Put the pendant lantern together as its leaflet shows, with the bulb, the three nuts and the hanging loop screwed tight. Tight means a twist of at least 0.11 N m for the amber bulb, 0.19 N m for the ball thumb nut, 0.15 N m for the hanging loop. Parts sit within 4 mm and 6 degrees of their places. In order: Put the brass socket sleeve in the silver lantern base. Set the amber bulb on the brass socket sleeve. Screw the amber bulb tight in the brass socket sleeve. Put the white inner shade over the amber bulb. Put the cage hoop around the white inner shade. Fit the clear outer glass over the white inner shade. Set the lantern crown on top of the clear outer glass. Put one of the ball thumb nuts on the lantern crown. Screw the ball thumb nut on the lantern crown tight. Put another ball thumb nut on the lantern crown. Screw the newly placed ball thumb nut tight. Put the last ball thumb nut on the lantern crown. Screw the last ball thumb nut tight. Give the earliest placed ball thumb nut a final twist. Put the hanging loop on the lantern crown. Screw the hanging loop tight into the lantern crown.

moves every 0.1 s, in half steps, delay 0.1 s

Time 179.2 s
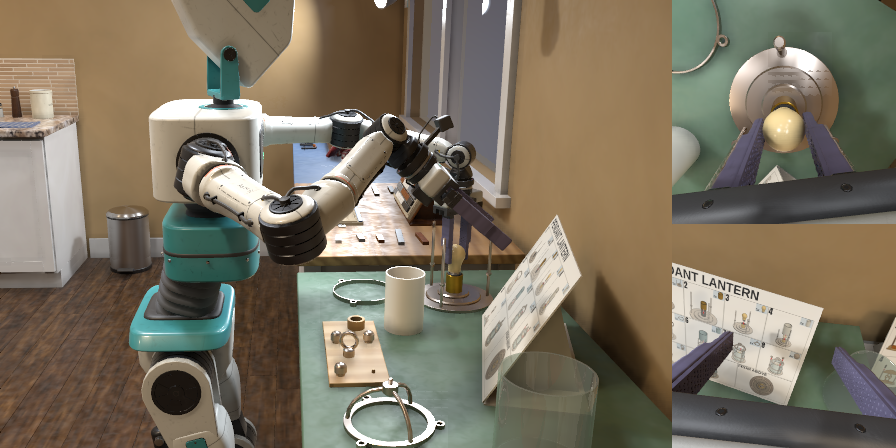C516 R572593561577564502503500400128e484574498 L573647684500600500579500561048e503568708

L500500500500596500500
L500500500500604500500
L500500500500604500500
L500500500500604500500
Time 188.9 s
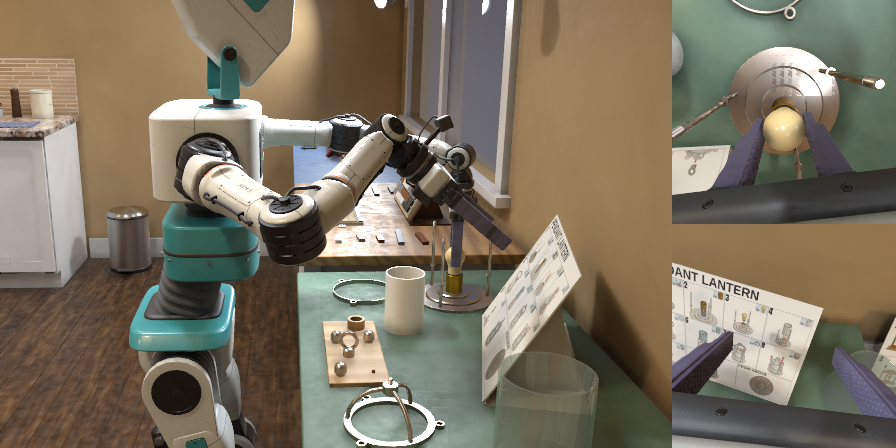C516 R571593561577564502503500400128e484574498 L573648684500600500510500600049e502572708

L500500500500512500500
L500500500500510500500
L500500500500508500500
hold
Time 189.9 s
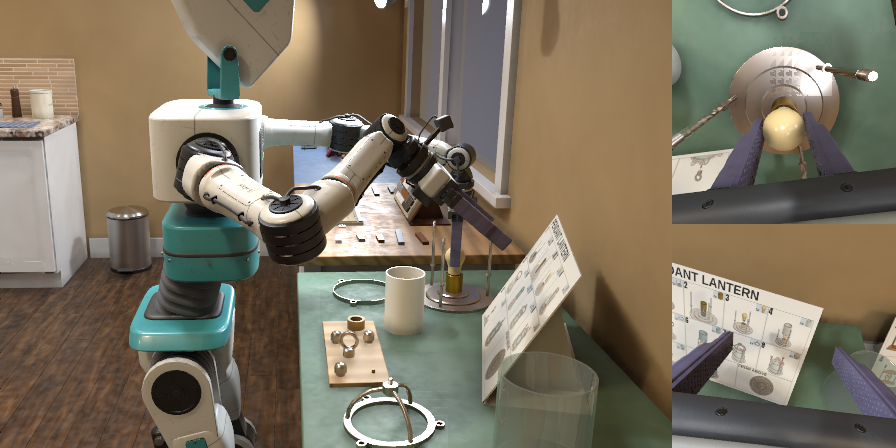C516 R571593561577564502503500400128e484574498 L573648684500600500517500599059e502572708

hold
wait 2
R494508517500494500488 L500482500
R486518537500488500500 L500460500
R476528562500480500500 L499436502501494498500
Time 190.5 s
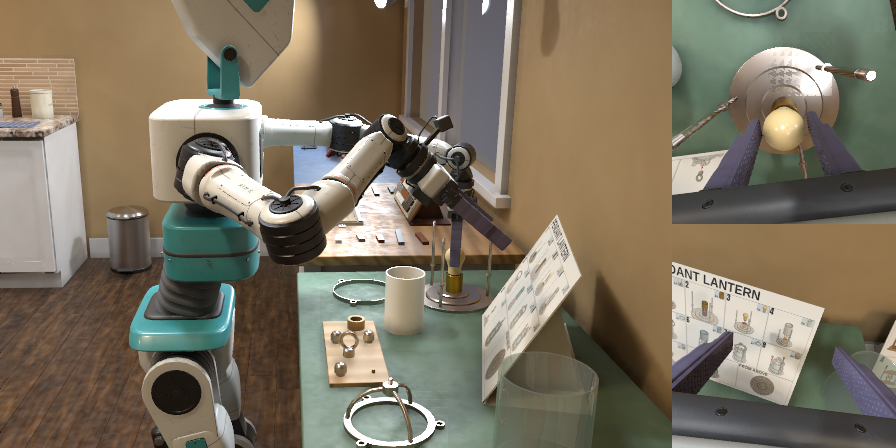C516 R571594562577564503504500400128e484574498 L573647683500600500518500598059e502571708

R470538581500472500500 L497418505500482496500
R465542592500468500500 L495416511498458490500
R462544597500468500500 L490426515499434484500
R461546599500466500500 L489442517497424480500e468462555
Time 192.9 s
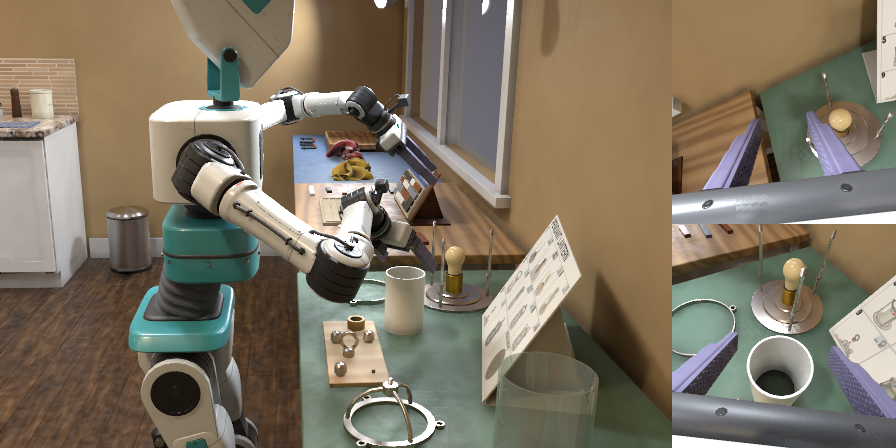C516 R540634639544564563582500443116e500598523 L559596705571569511497520402059e461560752

L496490507477478488500
L498494504489488495500
hold
hold
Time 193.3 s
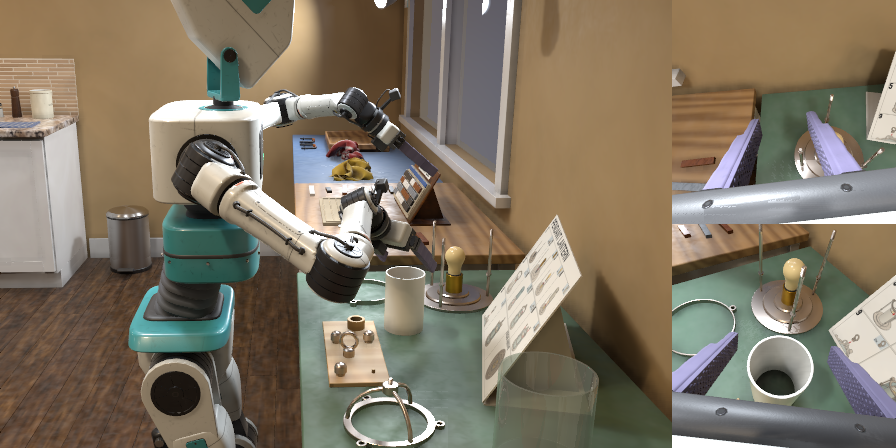C516 R540633639544564563582500442116e500598523 L558594707576564513517500401059e458562754

hold
hold
R500504500
R500510500
R498512499500502500500
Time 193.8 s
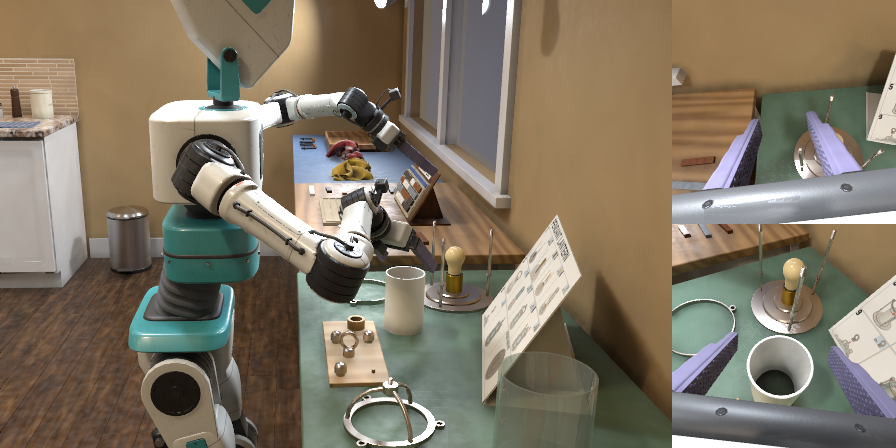C516 R540634639544564563582500442116e500598523 L558594706576564513517500401059e458562754

R498512499
R500510500
R500510500
R499512502
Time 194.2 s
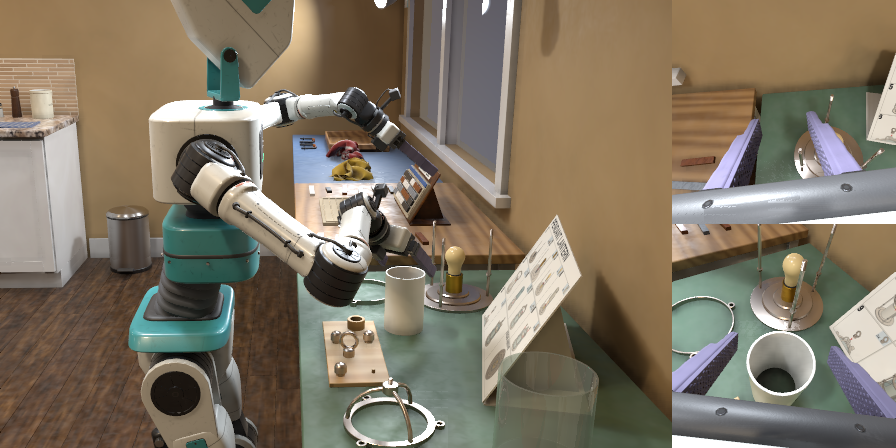C516 R540636639545564562581500442116e500600523 L558594706576564513517500401059e458562754

R499512502
R500510500
R500510500
R500512500
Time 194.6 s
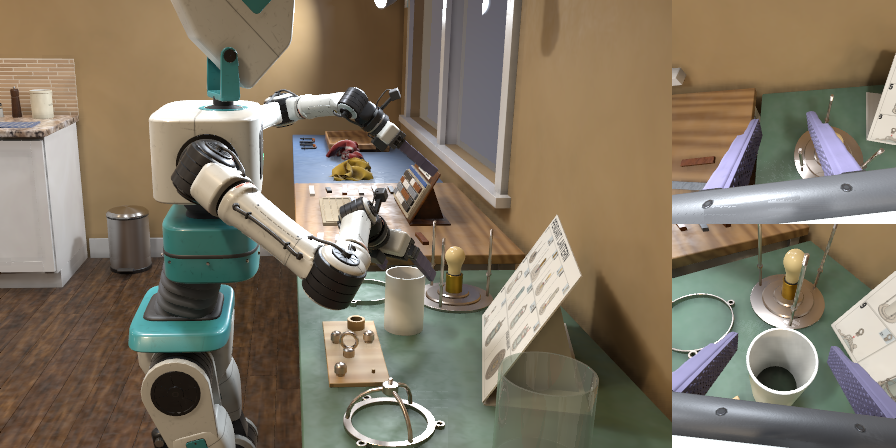C516 R539639639545564562581500442116e499601523 L558594706576564513517500401059e458562754

R498512499
R498512499
R501512498
R500512500
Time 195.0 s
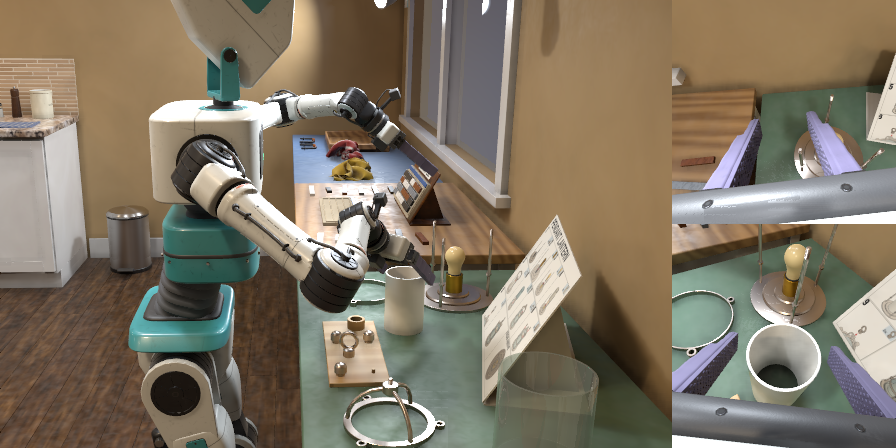C516 R539641639545564562581500442116e498603523 L558594706576564513517500401059e458562754

R500510500
R500510500
hold
R500502500
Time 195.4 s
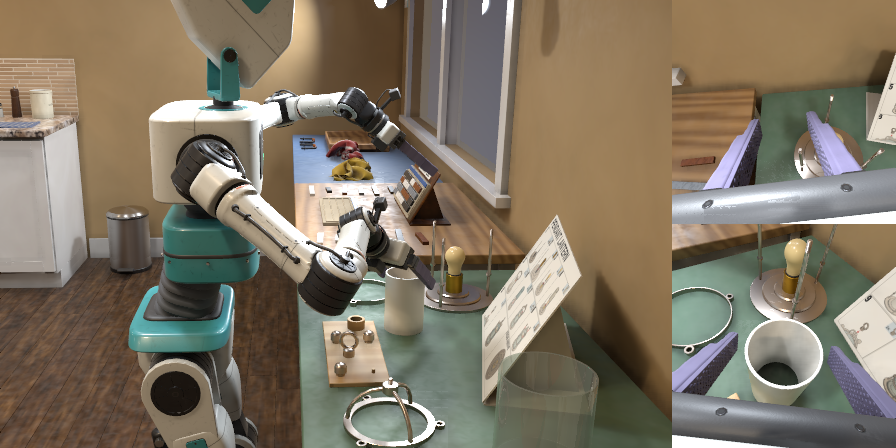C516 R539644639545564562581500442116e497604523 L558594706576564513517500401059e458562754

hold
hold
R500500500500500500467
hold
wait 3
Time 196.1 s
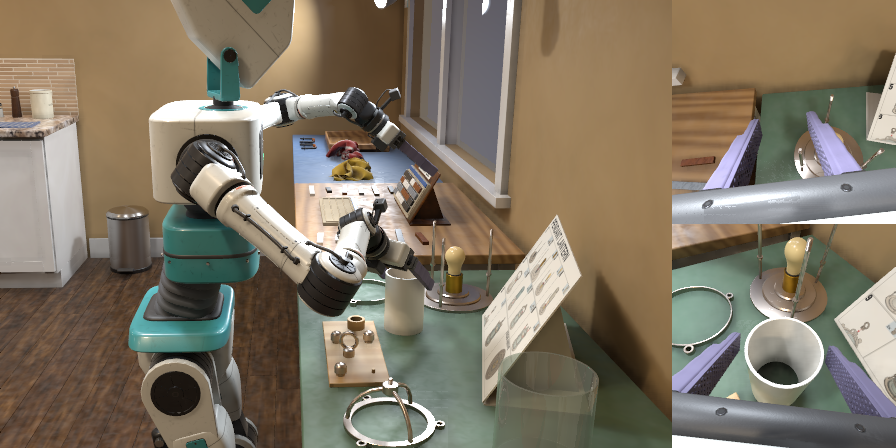C516 R539644639545564562581500442099e497604523 L558594706576564513517500401059e458562754

hold
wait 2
R500482500
R500458500e514474498
R501426503
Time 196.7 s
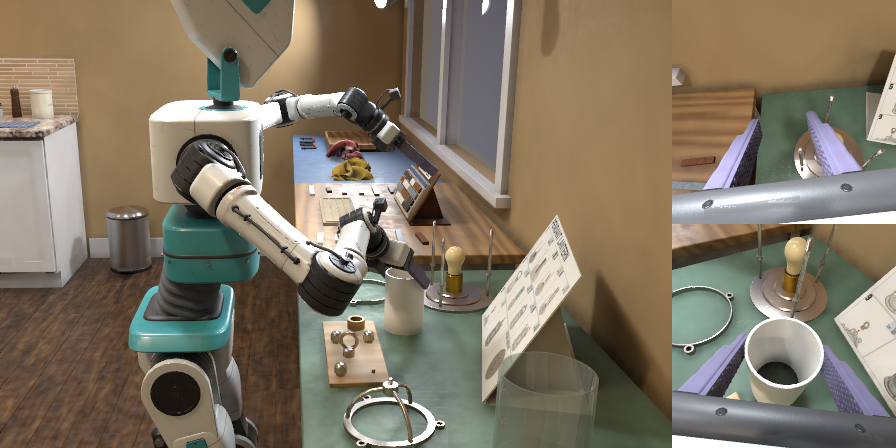C516 R539643639545565562581500442090e497604523 L558594706576564513517500401059e458562754

R500406500
R499392502
R500388500e528442507
R502388501e527438509
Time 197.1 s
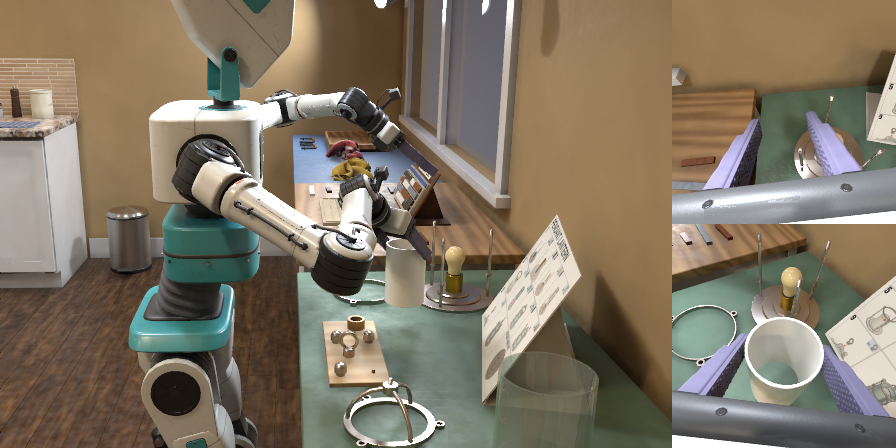C516 R539624639544565562581500442090e503594524 L558594706576564513517500401059e458562754

R501388503e525440513
R504390506e524440519
R510392512e524440528
R521400529e527446540 L500500500
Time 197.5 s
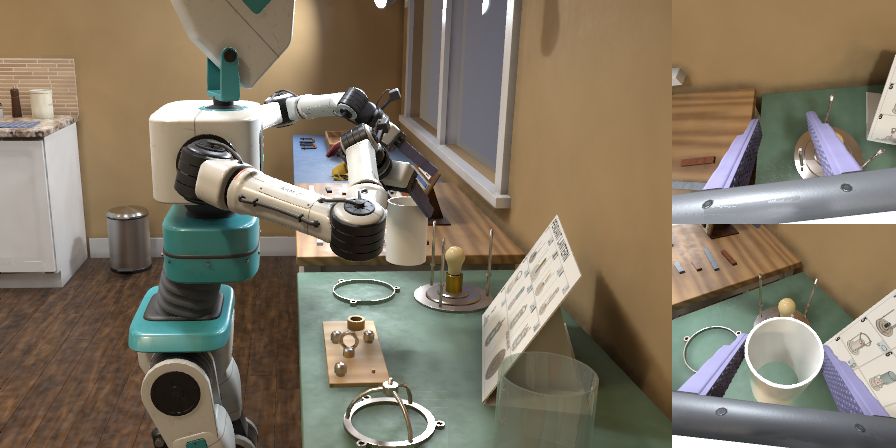C516 R540600639544565562581500442090e509580527 L558594706576564513517500401059e458562754

R535412547e528448559
R550440566501502498500
R560472577501504498500
R563502583
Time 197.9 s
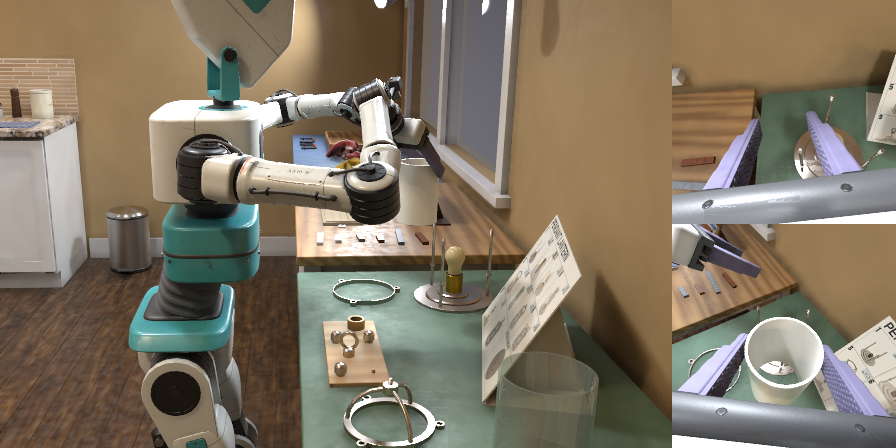C516 R547581649544565562581500441090e515569540 L558594706576564513517500401059e458562754

R563520583503502499500
R562536581503502499500
R560548575501504498500
R552562569
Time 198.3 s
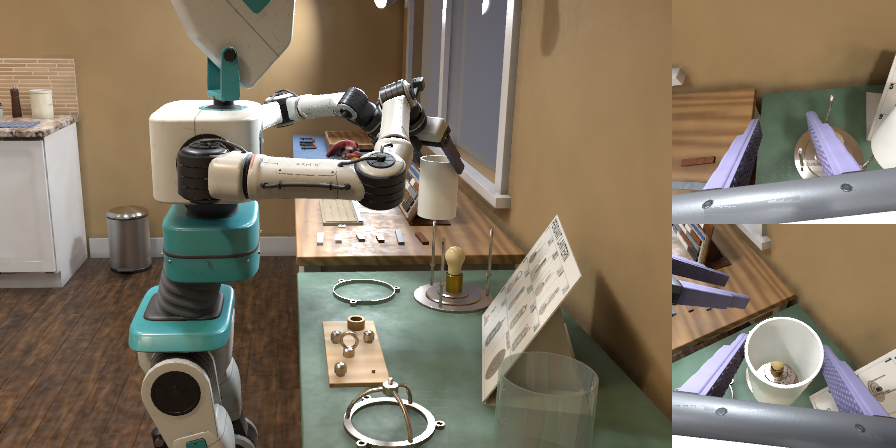C516 R561585668545565561580501440090e518569558 L558594706576564513517500401059e458562754

R545574561
R538586548
R530596538501502498500
R520602526
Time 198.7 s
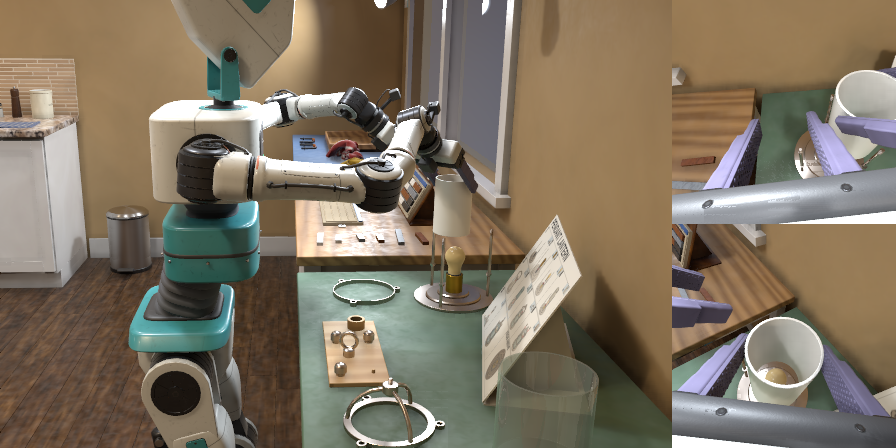C516 R571601682546565560579500439090e517575572 L558594707576564513517500401059e458562754

R511606514
R504604504
R500596500
R498574499
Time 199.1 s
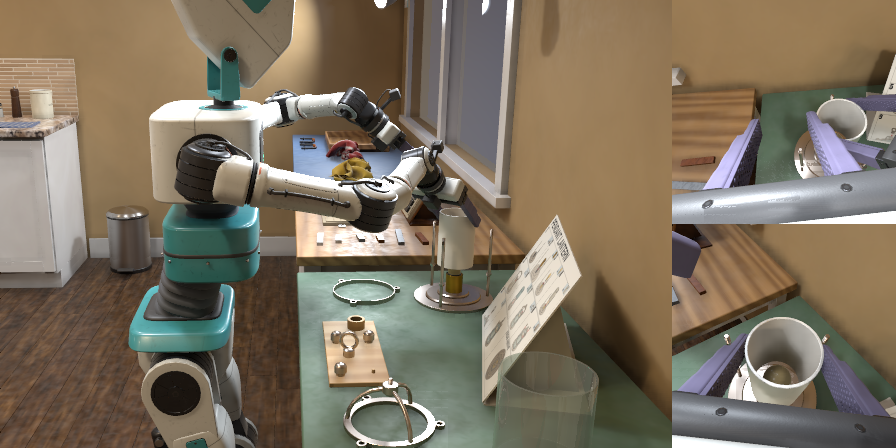C516 R575623686547564560579500438090e515586576 L558594706576564513517500401059e458562754

R496548498
R498520499
R498504499
hold
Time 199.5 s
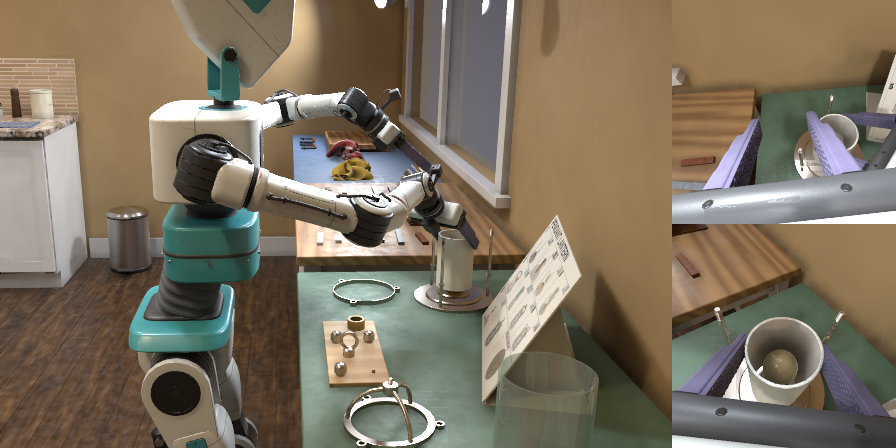C516 R575635686547564560579500438090e513592576 L558594706576564513517500401059e458562754

hold
R501500498
R501504498
R501508498
R501510498
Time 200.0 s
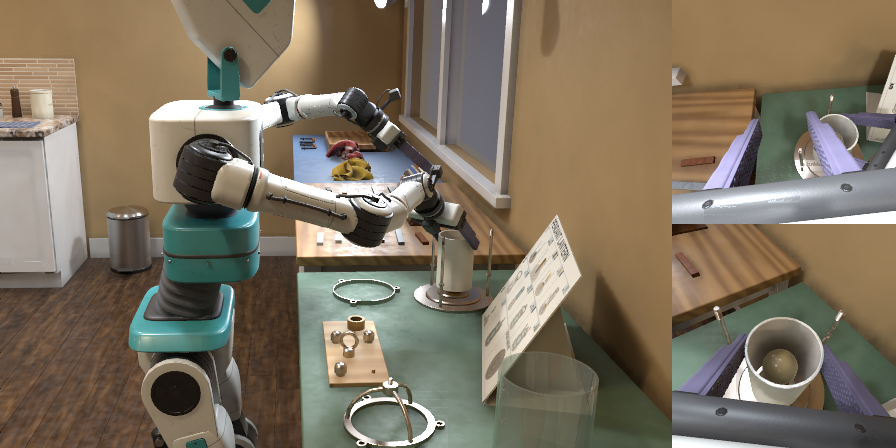C516 R575636686547565560579500439090e513592576 L558594706576564513517500401059e458562754

R500510500
R498508499
R498508499
R500508500
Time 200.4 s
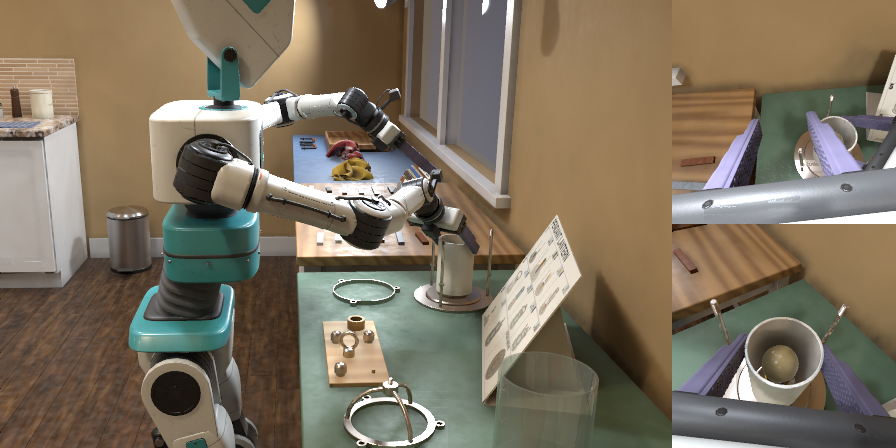C516 R575638686547565560579500439090e512593576 L558594707576564513517500401059e458562754

R500510500
R500508500
R500504500
hold
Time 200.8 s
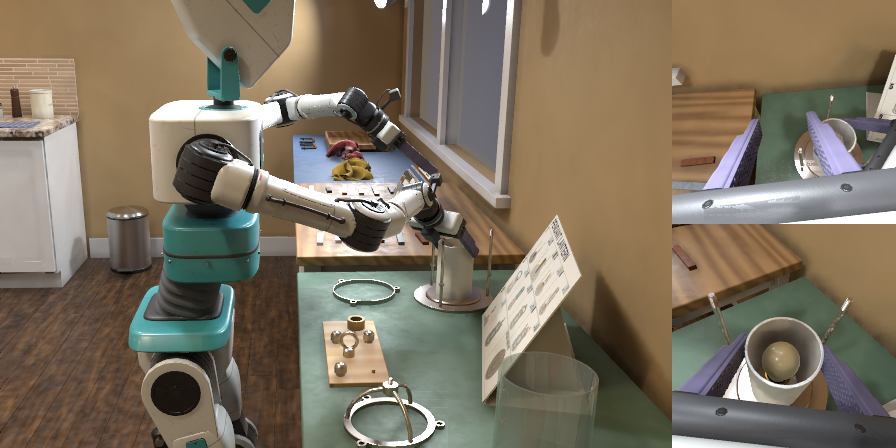C516 R575640686547564560579500439090e512594576 L558594707576564513517500401059e458562754

hold
R500502500500500500512
hold
hold
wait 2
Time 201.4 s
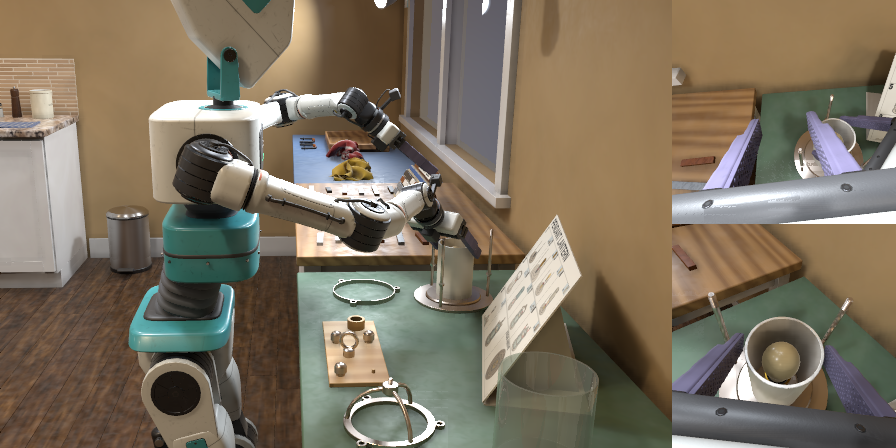C516 R575641686547564560579500439102e512594577 L558594706576564513517500401059e458562754

hold
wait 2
R500482500 L487516495504506506463
R499460497 L472534488511512514500
R500432491500502500500 L454552479518520522500
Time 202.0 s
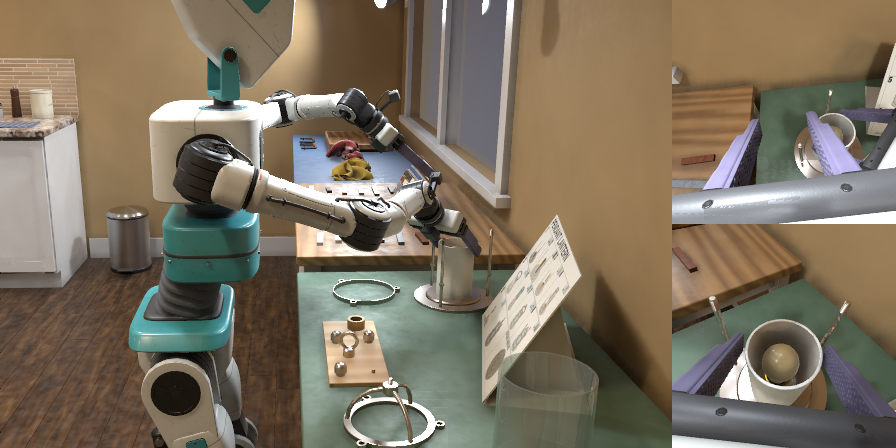C516 R575638686547564560579500439102e512594576 L556596706574566512513503401059e458562754

R500416478500504500500 L440568472521528529500
R498422450500510500500 L431580472521532533500e501502498
R499440421499516502500 L428584470522534536500e504502500
R502458403499520502500 L427582467520538535500e509504496
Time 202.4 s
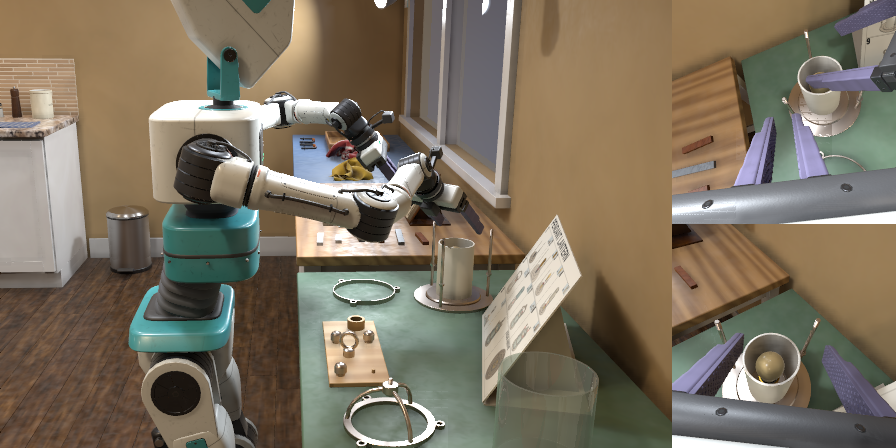C516 R574621677551564558575500434102e515587570 L543612700560580509489519402022e458563754

R500472394500522500500e502490416 L426582469519538534500e512506495
R499476392500522500500 L426582469516540535500
R500478390500522500500 L424582468513542536500
R500480390499524502500 L426582469510542534500
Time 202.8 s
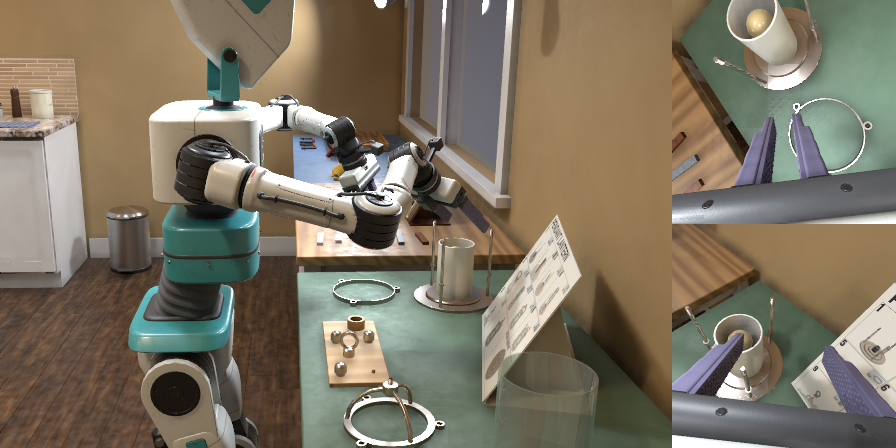C516 R574614654560564549563500423102e516585552 L526630693539592506455525415022e460565753

R499478392499524502500 L426582469508542533500
R499478392499522502500 L424580468505544534500
R500478390499522502500 L426578469503544533500
R499478387498522499500e473482430 L431574472501540530500e525520486
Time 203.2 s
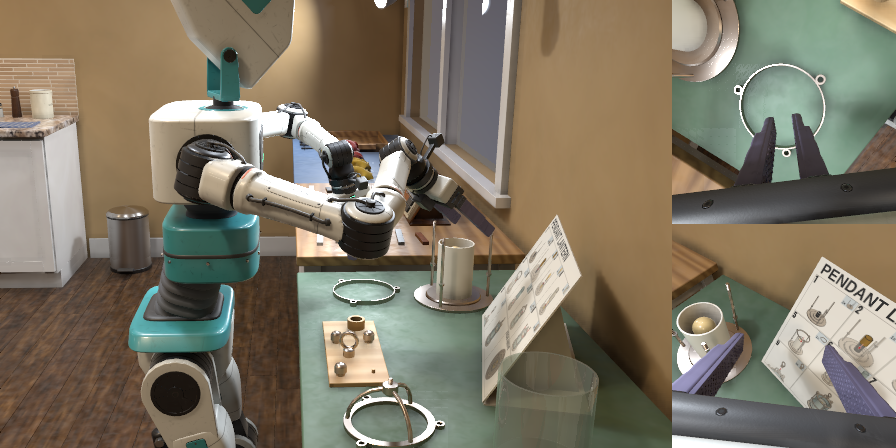C516 R574609630567564538549501413102e512584535 L509649686516599502424514437022e464569751

R498478389498524499500e470480431 L439568474498536526500e522520487
R498478389499524502500 L462554483496524516500e515520488
R498478389499522502500 L483540494499510506500
R497478391499522502500 L496520500
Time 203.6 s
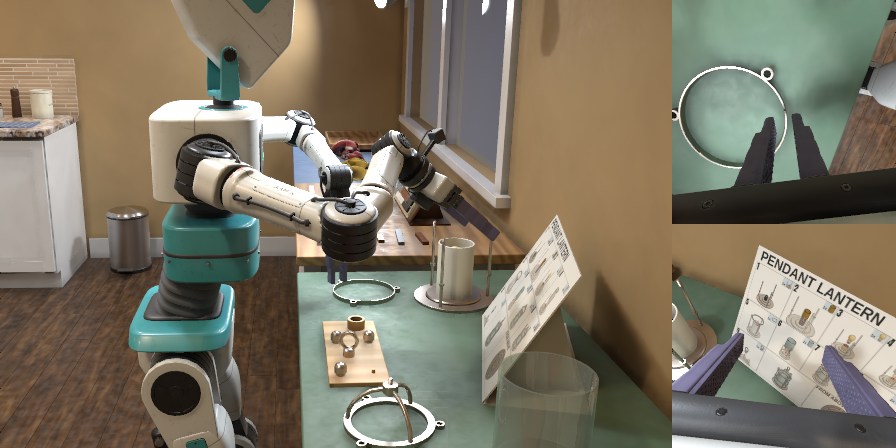C516 R573604605573564526533500406102e505580520 L498662681500600500410500456022e469574748

R497480391499524502500
R497478391500524500500
R497476391500522500500
R497478395499520502500 L501500498
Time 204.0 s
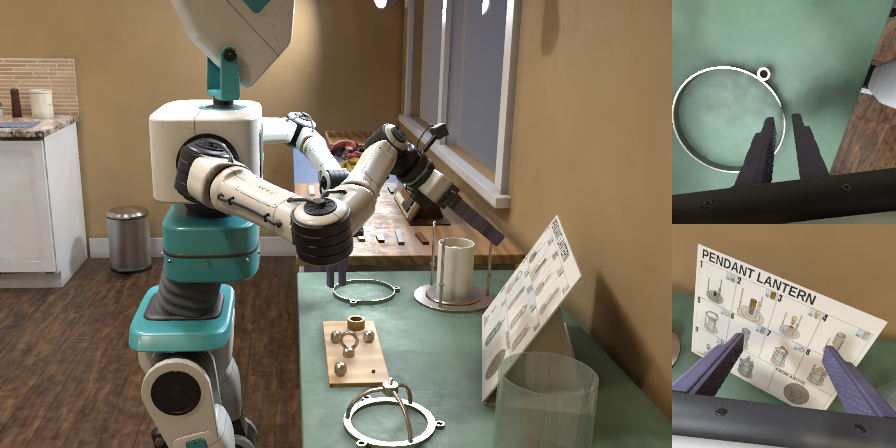C516 R572598581576564513516501401102e495577507 L498664682500600500410500456022e470575748

R498480407497520501500
R498484429498516499500 L500500500
R498490454500510500500
R500496478
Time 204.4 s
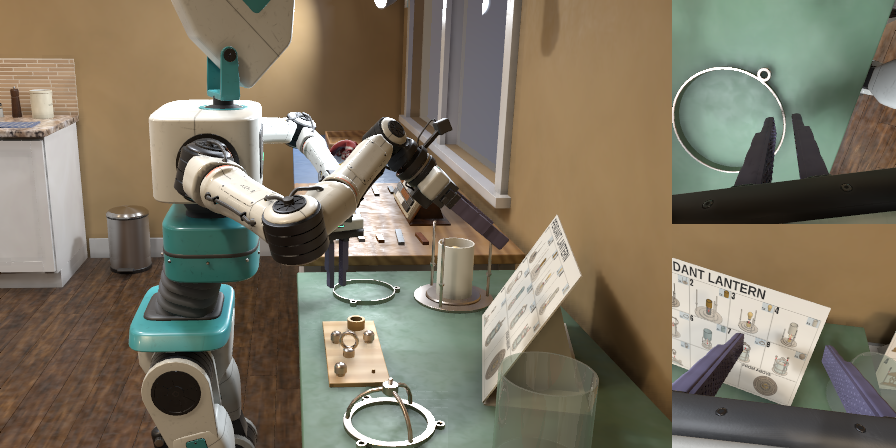C516 R571594562577564503504500400102e485574499 L498664681500600500410500456022e470575748

hold
hold
hold
L500516500
L501532498
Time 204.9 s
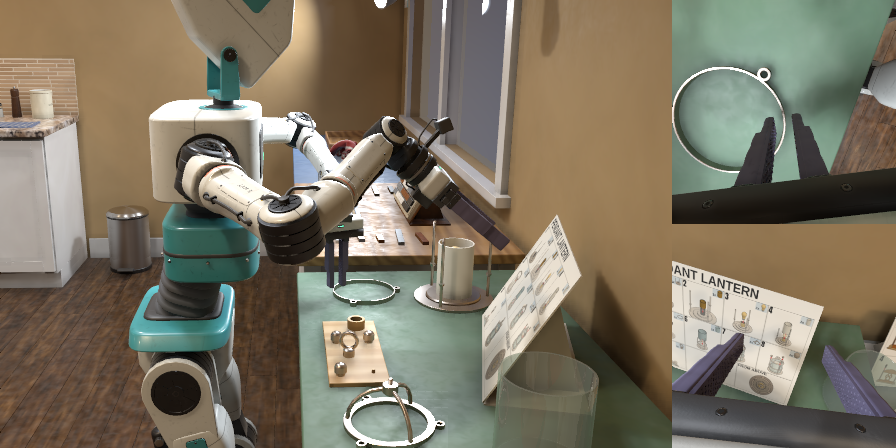C516 R571594561577564502503500400102e484574498 L498664681500600500410500456022e470575748

L501536498499500502500
L500532500
L500520500
hold
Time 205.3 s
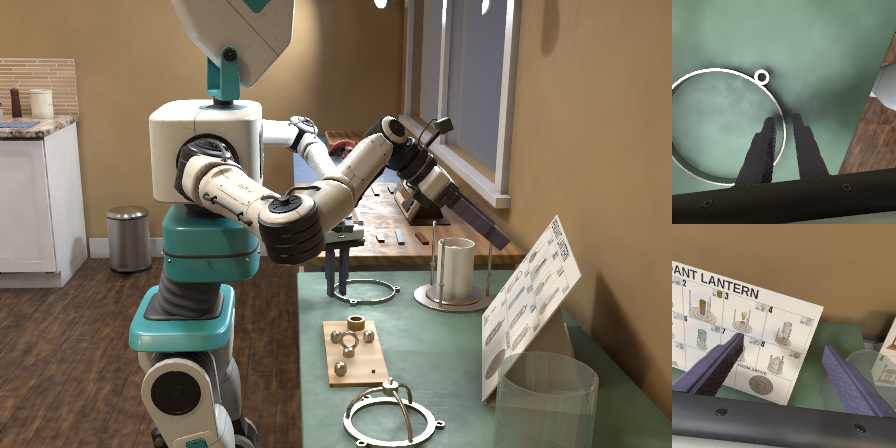C516 R572594561577564502503500400102e484574498 L498671681499600500410499456022e471579747

hold
hold
L499500502500500500478
hold
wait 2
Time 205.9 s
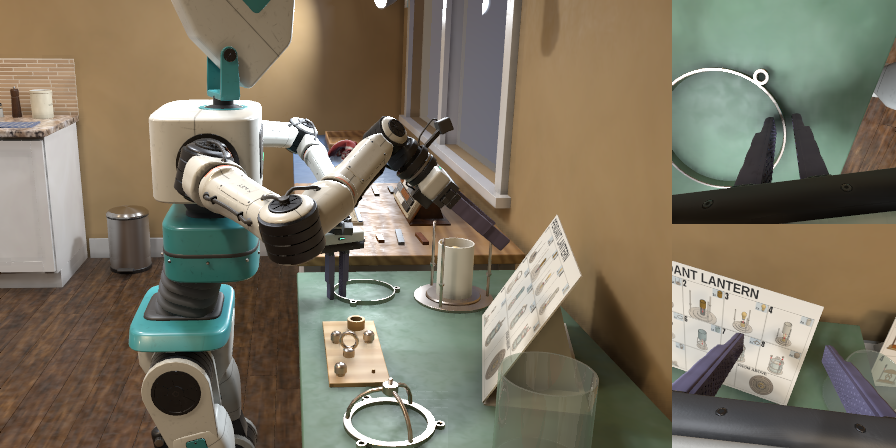C516 R571594561577564502503500400102e484574498 L498672681500600500410499456022e471579746

hold
hold
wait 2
L500482500
L500458500
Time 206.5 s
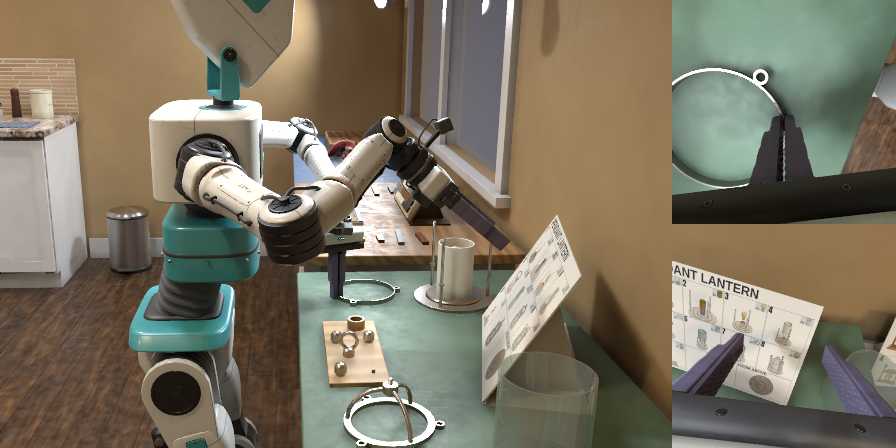C516 R571594561577564502503500400102e484574498 L498672681500600500410500456004e471579746

L503432499
L501410498501500498500
L500398500e495450506
Re497494496 L504396500
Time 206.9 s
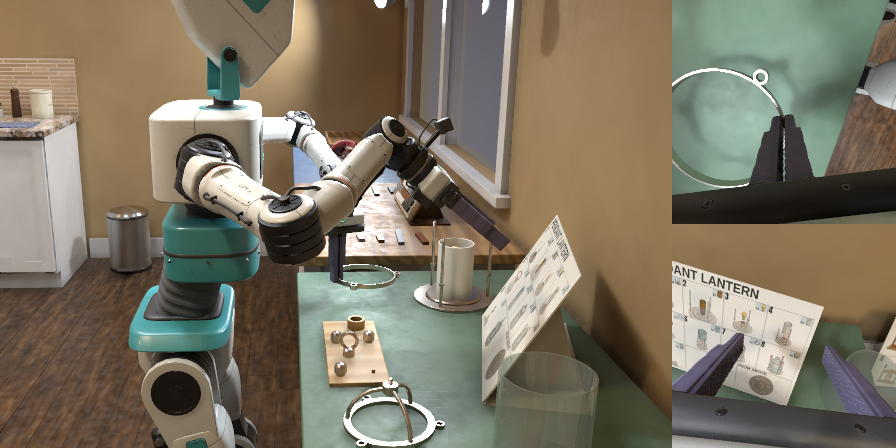C516 R572594561577564502503500400102e484574498 L498658681500600499410499455004e469573748

L513396500
L525398499500502500500
L544408498500504500500
L563418496500506500500
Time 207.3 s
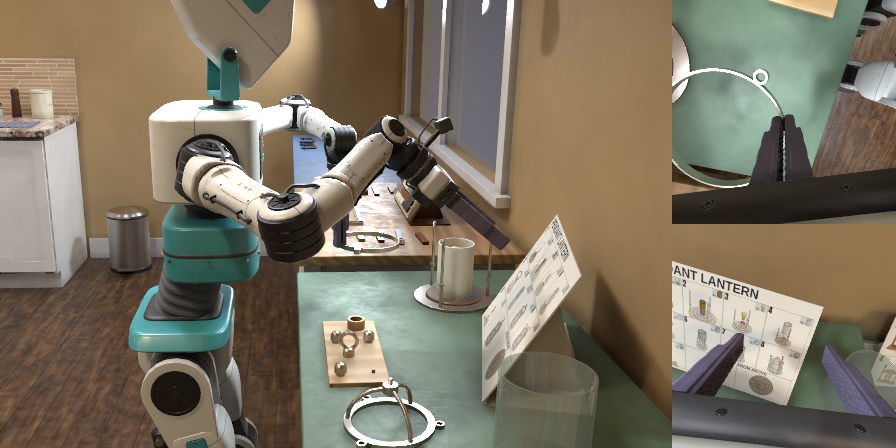C516 R571594561577564502503500400102e484573497 L501635681500600499410499456004e468563749

L581438494503508499500
L595456494501508498500
L602472493501508498500
L604486494502508496500
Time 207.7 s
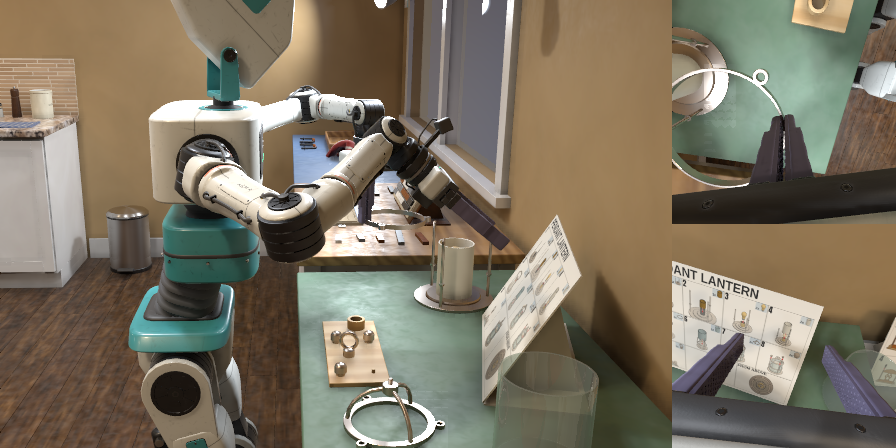C516 R571594561577564502503500400102e484573497 L518621680498600499408498461004e477557742

L606494493502508496500e549492451
L608494494500508496500e546492449
L601498495500508496500
L587506497502508496500
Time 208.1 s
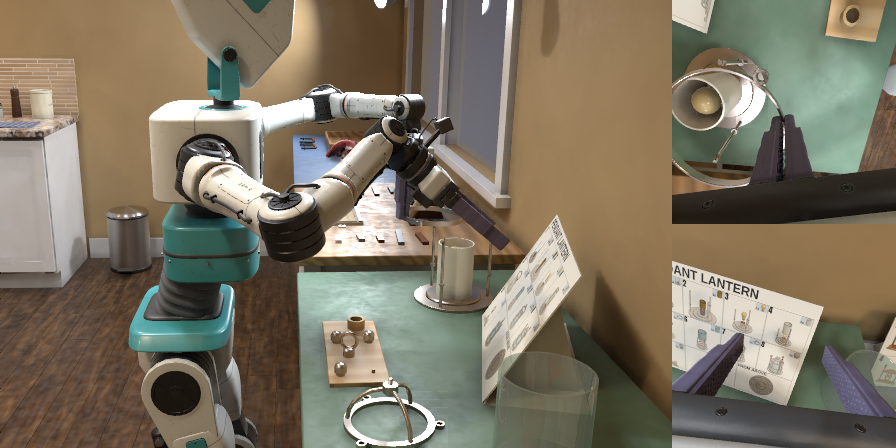C516 R572594561577564502503500400102e484573497 L541618678498600499406498467004e489556731

L555520498
L522528500
L506520501500500496500
hold
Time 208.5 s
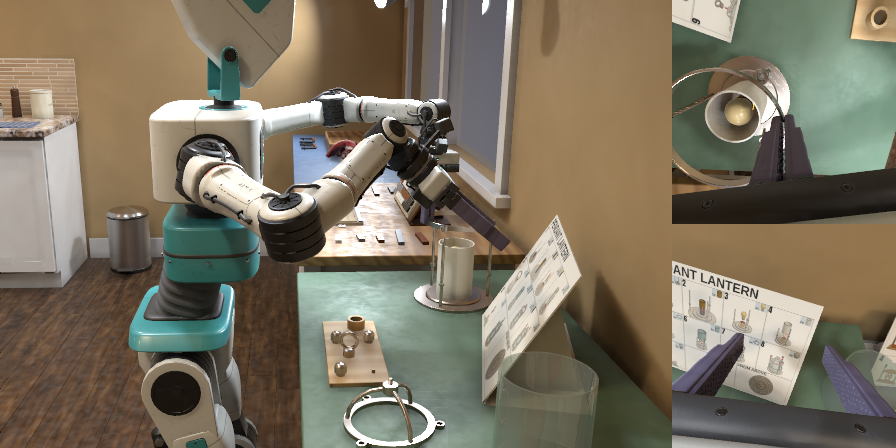C516 R572594561576564502503500400102e484573497 L554622678498600500404498471004e495558723

L502500501
hold
L500500500501500498500
L500504500502502496500
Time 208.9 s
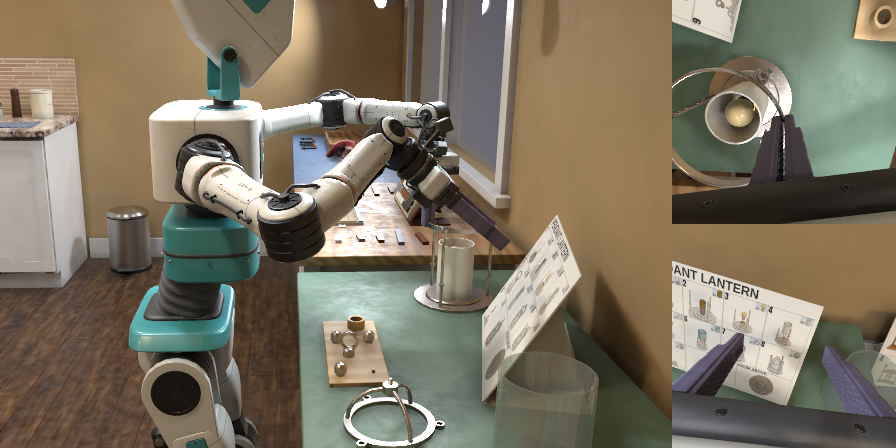C516 R572594561577564502503500400102e484573497 L554623678499600499404499471004e494558723

L501508503503504495500
L501510503
L501510503
L502510501501500498500
